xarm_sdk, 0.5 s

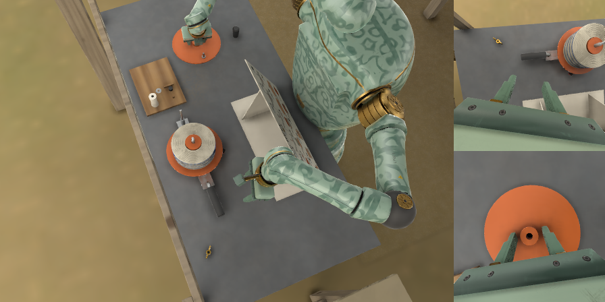R 421 -414 20, -5 -34 -94, -99 17 -1, 52. L 510 281 220, 33 -10 -94, -32 -95 -1, 54. Base. Camera 693 519 1276, -15 -33 -93, -93 38 2
right.set_servo_cartesian([420.9, -414.4, 19.7, -179.7, -19.8, -99.9])
right.set_gripper_position(398)
left.set_servo_cartesian([509.9, 281.4, 219.6, -179.4, -20.1, -18.8])
left.set_gripper_position(418)
base.move(0.0, 0.0, 0.0)

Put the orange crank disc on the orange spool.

right.set_servo_cartesian([421.2, -414.2, 19.7, -179.6, -19.8, -99.8])
right.set_gripper_position(188)
left.set_servo_cartesian([509.9, 281.3, 219.6, -179.4, -20.1, -18.8])
base.move(0.1, -0.1, 0.0)
